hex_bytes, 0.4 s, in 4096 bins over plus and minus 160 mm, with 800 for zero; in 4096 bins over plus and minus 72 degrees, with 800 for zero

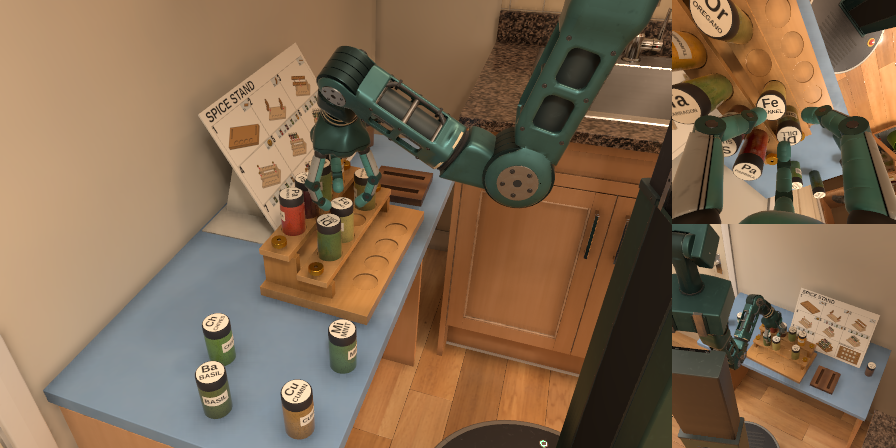R -5 514 820, 0 100 -1, 16 -1 -99, 48, tips 0 -32 152, 28 16 153, -28 16 152. Base. Camera 680, -2 57 82, 100 3 0

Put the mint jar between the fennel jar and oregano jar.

720C618188098006CFABB8008008008008008007F2800801800800800
